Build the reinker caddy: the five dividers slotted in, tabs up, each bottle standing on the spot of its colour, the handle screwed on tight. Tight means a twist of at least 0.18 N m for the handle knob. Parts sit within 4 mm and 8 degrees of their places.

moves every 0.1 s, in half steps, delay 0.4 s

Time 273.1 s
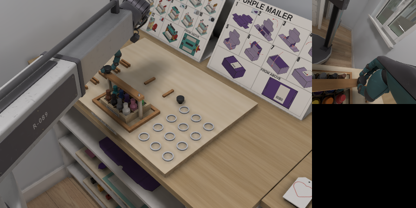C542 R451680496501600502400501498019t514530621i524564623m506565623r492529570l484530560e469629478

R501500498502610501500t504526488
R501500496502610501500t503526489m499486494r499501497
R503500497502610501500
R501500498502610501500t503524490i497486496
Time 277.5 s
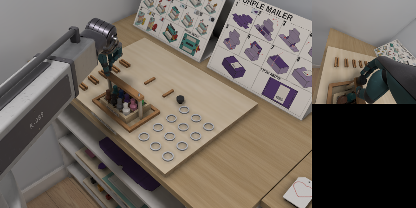C542 R450681495501600501487499599034t515523622i524572623m506572623r492531578l482532570e447629443

R502498501499390502500
R502498501498392499500
R502498501498392499500
R502498501498394499500
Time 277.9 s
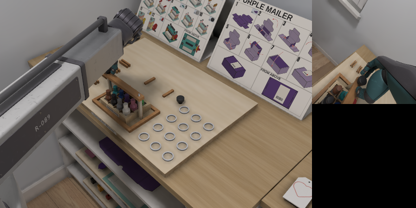C542 R451681495502600502421500561034t515523622i523572623m506572623r492531578l482532571e463629454

R503498499498408499500
R502498501496428499500
R502498501496458499500
R500498500497484501500
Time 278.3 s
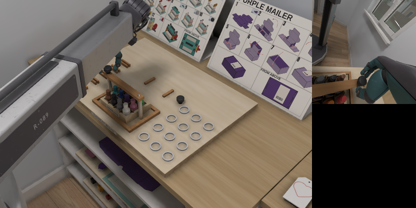C542 R451680496501600503401501488034t515523622i523572623m506572623r492531578l482532571e469629475

hold
hold
Rt500501500i500501500m500499500
Rt500505500i500498500m500496500
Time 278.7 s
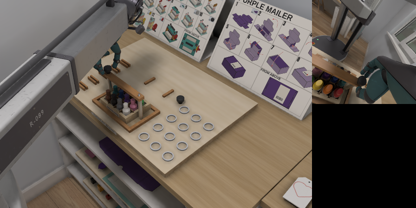C542 R451680496501600502415502447034t515523622i523572623m506572623r492531578l482532571e465629488

Ri500494500
Rt500504500i500491500m500496500
Rt500504500i500497500m500496500
Rt500499500i500497500m500496500
Rt500501500i500501500m500501500
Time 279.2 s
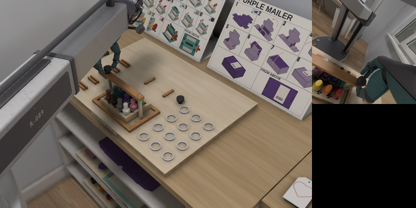C542 R450680496500600502415501447030t515526622i524571623m506570623r492531578l482532571e465629488

Rt502515495i499493499m500494498r500499498l500500498
Rt503530487i498486496m499487494r500499496l501499497
Rt505537481i497480494m499482492l502499496
R503498499500502500500r500499496l502500496
R503500499500516500500t505536481i497480493m500483492r500499496l502500496
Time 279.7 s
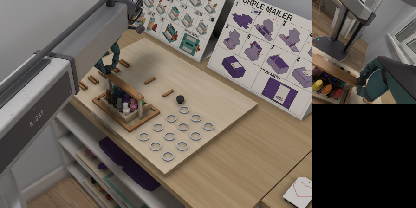C542 R450680496500600502415501447024t515527622i524566623m506566623r492531578l482532571e465629488

R503500499502534501500t505535482r500499496l501499496
R501500498502566501500t505533484i498480494m500484493r500499496l501499496
R503500499502594501500t505530486i499483495m499486494r500499496l501499496
R503500499501606503500t504526489i499486496m499488495r500499496
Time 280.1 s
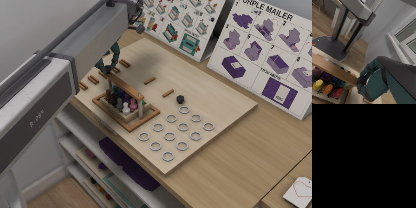C542 R451680496500600502415501447019t515531621i523564623m505564622r492530574l483531566e465629488

R503500499501610503500t503522491i498488497m499490496r500499496l500500498
R503500499501610503500t503519493i498490497m500492497r500499496
R503500499503610503500t503516495i498491498r500500496l500501499
R503500499503608503500t503518494i498489498l500501499
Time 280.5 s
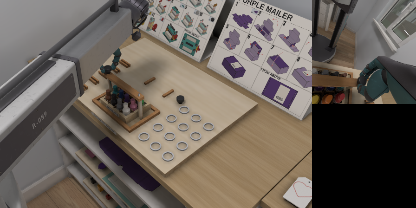C542 R451680496501600502401501488019t514531621i524564623m507564622r492529570l484530561e469629478

R503500497502608501500t503524490i498487496m499489495
R501500496502610501500t504526489i498485496m499487495r499501498
R503500499502610501500t504525490m499488495r499501498
R503500499502608501500t504526489i497484495m500487494
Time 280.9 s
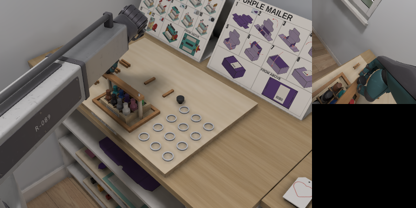C542 R451680496500600501422499563020t515530621i524565623m506565622r492528566l483530558e465629457

R503500499502608501500t504527488m500486494r500500498l501500500
R501500498500608500500
R501500498500608500500
R503500499501610498500i497483495
